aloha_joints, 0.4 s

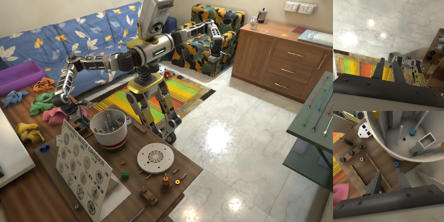R joints 89 140 -99 100 -70 86 70, 69 -563 152, 17 31 -93, 92 -40 3, 40. L joints 113 76 -110 126 -84 88 -131, 342 303 209, 0 0 -100, 0 -100 0, 23. Torso joints 400. Base. Camera 951 -807 927, -53 53 -67, 73 68 -3
[1.967, 1.327, -1.917, 2.191, -1.473, 1.544, -2.295, 0.21, 1.549, 2.451, -1.723, 1.737, -1.227, 1.495, 1.221, 0.37, 0.400, 0.000, 0.000, 0.000]

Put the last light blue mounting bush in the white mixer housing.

[1.966, 1.327, -1.917, 2.191, -1.474, 1.543, -2.295, 0.21, 1.639, 2.425, -1.986, 1.690, -1.131, 1.182, 1.513, 0.39, 0.400, 0.000, 0.000, 0.000]
